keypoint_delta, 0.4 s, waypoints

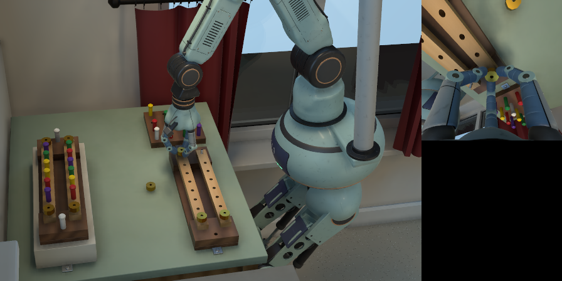R -22 1085 1444, 0 100 0, -61 0 80, 19, tips 0 -17 145, 15 9 146, -16 7 146. Base. Camera 1155, 3 59 81, 100 -5 0

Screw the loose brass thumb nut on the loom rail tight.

R500500500472500507528500493t500517491i479491488m522488485 B500500500
